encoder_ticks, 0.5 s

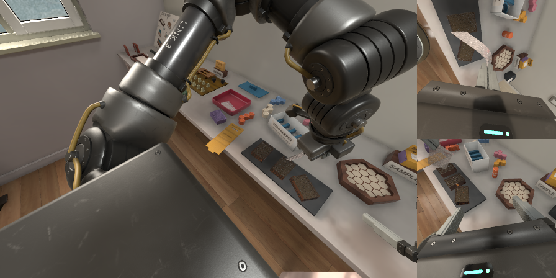R joints 65 51 -53 137 -62 -24 -86, 496 -141 149, 54 63 -56, 83 -50 23, 110. L joints 126 13 -105 126 -66 -6 94, 487 47 197, 48 -18 -86, 80 -30 52, 1. Torso joints 677. Base. Camera 100 60 520, 42 51 -75, 77 -64 0
2790,2628,1449,3611,1343,1773,1073,110,3482,2191,858,3484,1296,1976,3118,1,677,0,0,2048

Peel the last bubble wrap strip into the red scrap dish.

2807,2595,1434,3601,1321,1768,1086,110,3479,2220,853,3485,1296,1976,3094,0,677,0,0,2048
